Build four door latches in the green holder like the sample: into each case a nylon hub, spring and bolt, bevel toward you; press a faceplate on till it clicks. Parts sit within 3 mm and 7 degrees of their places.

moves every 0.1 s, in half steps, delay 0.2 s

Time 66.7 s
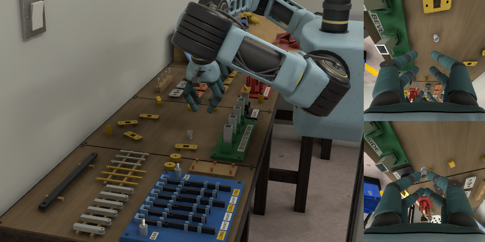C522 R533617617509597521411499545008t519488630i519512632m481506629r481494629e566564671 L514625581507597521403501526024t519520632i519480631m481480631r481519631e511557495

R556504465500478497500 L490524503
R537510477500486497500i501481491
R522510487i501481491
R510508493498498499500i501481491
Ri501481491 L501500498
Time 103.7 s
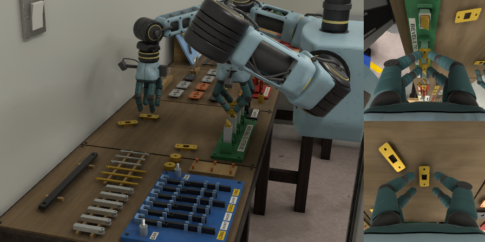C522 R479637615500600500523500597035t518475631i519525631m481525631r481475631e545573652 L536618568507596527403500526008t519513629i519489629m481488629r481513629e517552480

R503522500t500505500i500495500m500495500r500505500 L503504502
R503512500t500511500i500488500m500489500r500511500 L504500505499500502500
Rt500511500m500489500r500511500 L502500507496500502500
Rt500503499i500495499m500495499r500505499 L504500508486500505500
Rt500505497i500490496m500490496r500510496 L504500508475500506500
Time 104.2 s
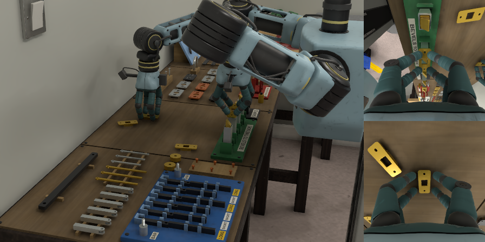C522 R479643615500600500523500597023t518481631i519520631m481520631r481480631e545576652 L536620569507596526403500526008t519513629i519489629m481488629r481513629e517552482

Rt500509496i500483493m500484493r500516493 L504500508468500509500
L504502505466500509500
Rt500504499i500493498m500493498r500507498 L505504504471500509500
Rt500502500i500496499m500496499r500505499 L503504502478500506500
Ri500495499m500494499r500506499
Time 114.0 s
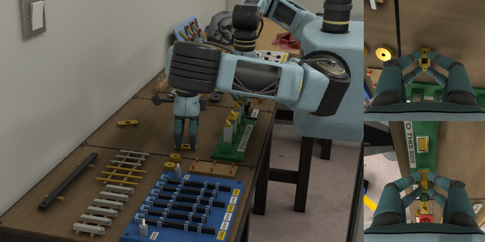C522 R545624604500600500404500527008t518487629i519512629m481512629r481487629e571568675 L506642561500600500512500599008t519512629i519488629m481489630r481513629e508571486

hold
hold
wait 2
R501502498
R501506498m500489495
Rt500502499i500495497m500494497r500506497
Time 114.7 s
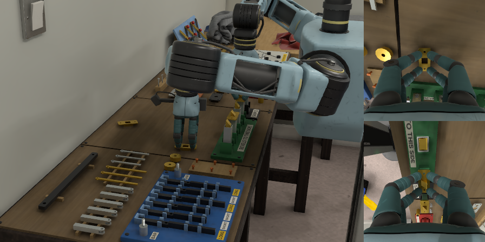C522 R545623604500600500404500527008t518487629i519512629m481512629r481488629e571567675 L506642561500600500512499599008t519512629i519488629m481489630r481513629e508571486

Rt500493501i500505501m500505501r500495501
Rt500488502i500513502m500513502r500488502
Rt500486502i500515502m500515502r500486502
Rt500488502i500511502r500486502
Rm500506501r500489501
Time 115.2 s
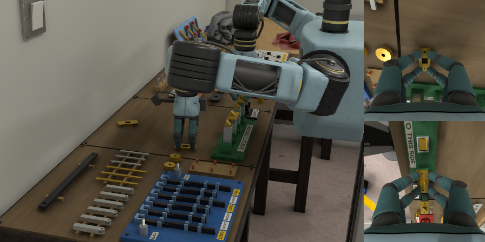C522 R545623604499600500404499527026t518478631i519520630m481520630r481481630e571567675 L506642561500600500512499599008t519512629i519488629m481489630r481513629e508571486

Rt500499500r500496500
R503496500t500502500i500501500r500501500
R503482500500502500500
R501468498500506500500
R496462495500526500500m500499500
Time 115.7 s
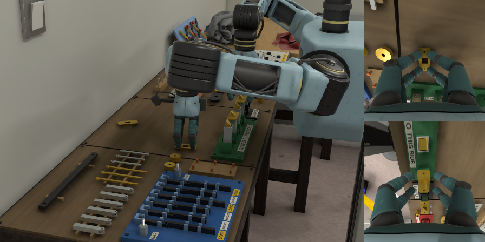C522 R545623604499600500404499527036t518474631i519525631m481526631r481472631e571568675 L506642561500600500512499599008t519512629i519488629m481489630r481513629e508571486

R490464493500550500500r500501500
R483474490500576500500e490472483
R477484488500592500500e488472483
R474492485500600500500e483476480
R469498485500602500500e481478478
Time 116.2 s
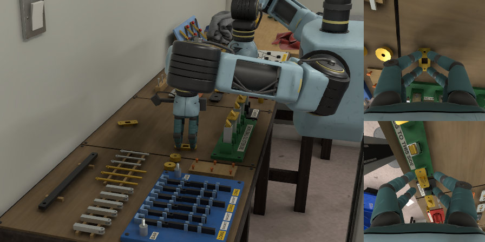C522 R543617602500600500417500556035t518474631i519526631m481526631r481474631e571564674 L506642561500600500512500599008t519512629i519488629m481489630r481513629e508571486

R463502483500604500500e478480476
R460504483500604500500e478480473
R456506482500604500500 L502492497
R452508481502604501500 L504480498500504500500
R446508482500604503500 L511454496500514497500
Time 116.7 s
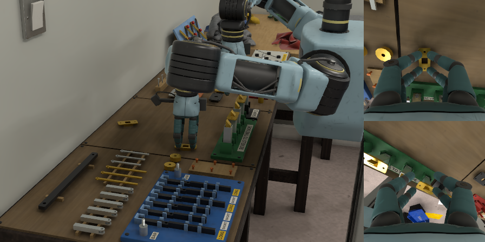C522 R534617599501600500486500599035t518474631i519526631m481525631r481474631e566558668 L506642561500600500512500599008t519512629i519488629m481489630r481513629e508570486

R442510484500604503500 L519430494499528494500
R436510485500604503500e473484465 L531418488499550492500
R432512487499604502500e471484461 L541416485496568489500
R428512489500604503500 L548424483492582487500
R424514491500604503500 L550434483491588486500
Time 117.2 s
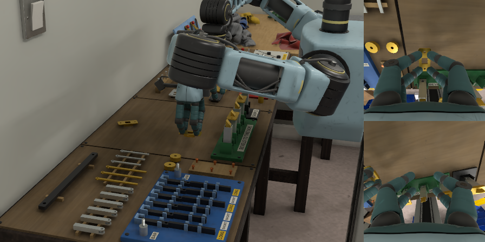C522 R521619595501600500559499581035t518474631i519526631m481525631r481474631e559555661 L510629559504600499536499593008t519512629i519488629m481489630r481513629e510566484

R421516496502604501500 L551446485488592486500
R417516498500602500500 L550454487487592488500e498484526
R414516501499602502500 L550462490486594489500e497484535
R413516503500602503500 L552468491484594491500e496484539
R411518506500602503500 L550476493483594492500e495488544
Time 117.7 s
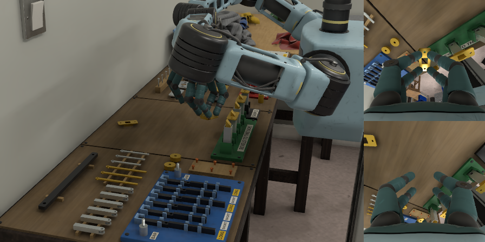C522 R504622594502600500598498518035t518474631i519526631m481525631r481474631e552555652 L521617556508599486586500551008t519512629i519488629m481489630r481513629e510563487

R410520508500602503500 L549482494484590495500e497488548
R407522511500602503500 L544492495484580498500e505474544
R406524515500602503500 L537500497487568500500e508472536
R407526518500602503500 L528506499490550500500e505480526
R408526519500600503500 L520512500493534500500
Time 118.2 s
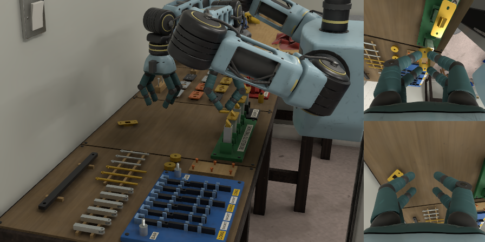C522 R486626596501600500587499452035t518474631i519526631m481525631r481474631e546557643 L529614555499596473600500495008t519512629i519488629m481489630r481513629e510560495

R418526519500588503500 L511512498496520499500
R432526517500574503500 L506512499
R450524513502554501500
R467520511500538500500
R484516505499522502500
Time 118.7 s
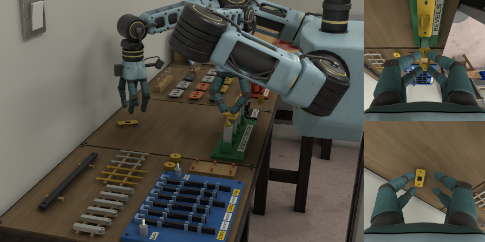C522 R468632600501600500540499408035t518474631i519526631m481525631r481474631e539566631 L532616554493595470597499474008t519512629i519488629m481489630r481513629e510557499

R493512502
R499506502500504503500
hold
hold
R503500500
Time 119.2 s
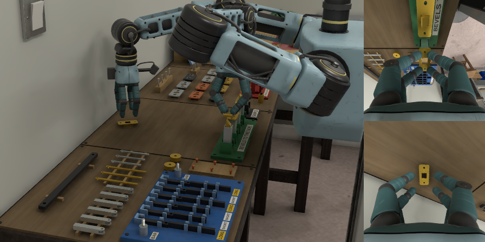C522 R464635601500600500527500404035t518474631i519526631m481525631r481474631e537571626 L532616554493595470597499474008t519512629i519488629m481489630r481513629e510558499

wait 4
R504498501
hold
hold
hold
R504512501 L503508500504502501500
R504528501 L503516500506504502500
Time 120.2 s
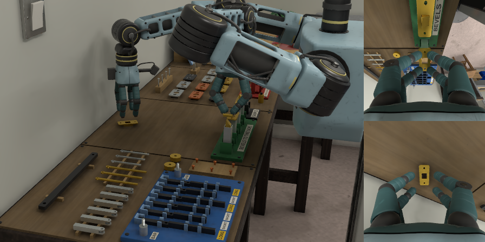C522 R464635601500600500527500404035t518474631i519526631m481525631r481474631e537571626 L532616554493595470597499474008t519512629i519488629m481489630r481513629e510558499

R503538500 L503518500
R503538500 L503516500
R503530500 L501510498
R503520500t500507500i500494500m500493500r500507500 L500504497
R504512501t500503499i500498499m500497499r500503499 L499500494503500500500
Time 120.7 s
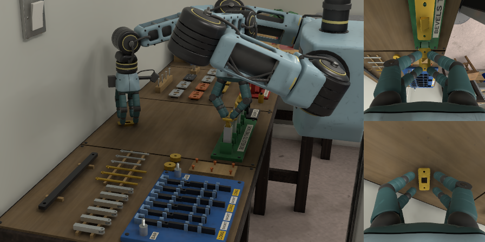C522 R464641601500600500527500404035t518474631i519526631m481525631r481474631e536573626 L532619554492596473596500473008t519512629i519488629m481489630r481513629e510559499

Rt500506498i500491498m500491498r500509498 L500500493506500499500
Rt500505500i500495500m500494500r500505500 L502500491515500496500
Rt500504500m500496500 L500500493525500494500
Rt500500501i500502501m500502501r500498501 L500500493532500491500
Rt500502499i500495498m500494498r500506498 L499502494534500491500
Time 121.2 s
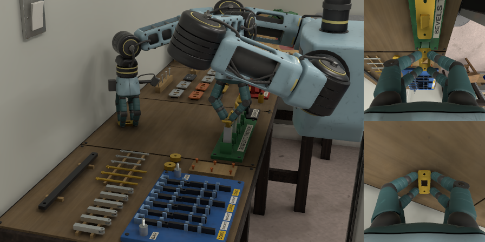C522 R465643601500600500527500404022t518481631i519520631m481519631r481481631e536574627 L532620553494598480596501473008t519512629i519488629m481489630r481513629e510561493

Rt500506497i500487495m500487495r500513495 L501504496529500491500
Rt500510496i500482493m500481493r500518493 L501504498522500494500
Ri500484494m500483493
Rt500504499i500493498m500491497r500510497
Rt500502500i500495499m500493498r500507498
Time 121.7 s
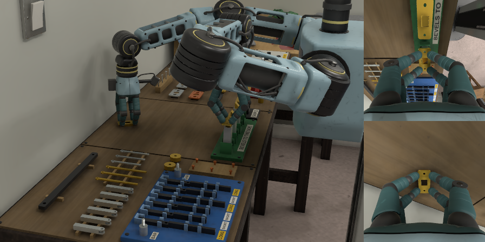C522 R465643601500600500527500404009t518487628i519512628m481512629r481487629e536574627 L532621553499600499596501473008t519512629i519488629m481489630r481513629e511566480

Rt500503499i500494498m500492497r500508497
Rt500504500i500492498m500491497r500510497
Rt500505499i500491497m500490496r500511496
Ri500490496m500488495r500512495
Rt500505498r500512495
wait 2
L502506501
L502512501
L502514501
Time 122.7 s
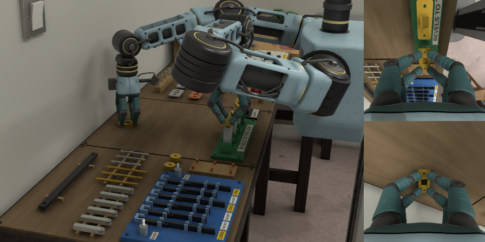C522 R465642601500600500527500404008t518487629i519512629m481512629r481488629e536574626 L532621553499600500596501473008t519512629i519488629m481489630r481513629e511566480

L502514501
L502516501
L502520501e499502502
L502522501
L502526501
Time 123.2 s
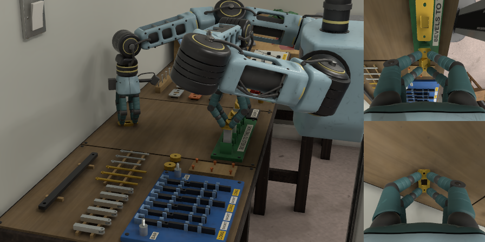C522 R465642601500600500527500404008t518487629i519512629m481512629r481488629e536574626 L532623553499600500596501473008t519512629i519488629m481489630r481513629e511567480

hold
hold
L499514502
L500504500
L500496500
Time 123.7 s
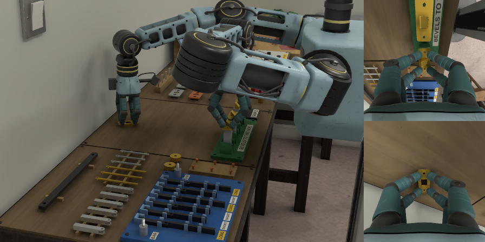C522 R465642601499600500527500404008t518487629i519512629m481512629r481488629e536574626 L532624553499600500596501473008t519512629i519488629m481489629r481513629e511567480

L502490501
L502490501
hold
hold
hold
